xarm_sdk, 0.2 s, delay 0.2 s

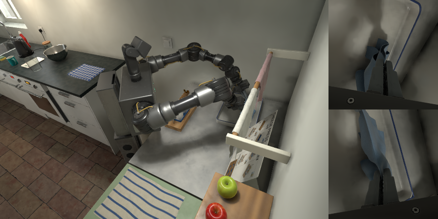R 675 -53 99, 62 1 -78, 67 -53 52, 3. L 742 53 101, 39 -38 -84, 73 -42 54, 3. Base. Camera 186 -968 1026, -1 75 -66, 98 -11 -14
right.set_servo_cartesian([675.0, -53.1, 99.1, 146.2, -19.9, 64.3])
right.set_gripper_position(25)
left.set_servo_cartesian([741.7, 52.8, 100.6, 147.4, 6.5, 56.2])
left.set_gripper_position(24)
base.move(0.0, 0.0, 0.0)

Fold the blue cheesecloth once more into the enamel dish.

right.set_servo_cartesian([650.4, -38.4, 75.9, 150.4, -20.2, 63.6])
right.set_gripper_position(0)
left.set_servo_cartesian([717.3, 68.2, 75.9, 151.7, 6.8, 56.3])
left.set_gripper_position(0)
base.move(-0.1, 0.0, 0.0)
